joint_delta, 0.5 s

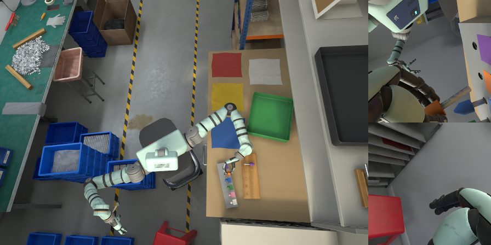R joints 143 136 -83 127 137 -108 58, 378 -423 198, 0 0 -100, 100 0 0, 81, tips 13 -10 103, 18 89 104, 3 90 105. L joints -42 88 57 118 -28 68 8, 425 310 108, 71 -55 -44, 53 83 -17, 17, tips 13 -23 104, 18 -52 106, 4 -53 105. Torso joints 94. Base. Camera 565 115 1592, -38 7 -92, 47 87 -13

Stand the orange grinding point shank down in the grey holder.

R500500499500500500500500 L525499464507487528408485t503485496i499510497m500505498 B500500500
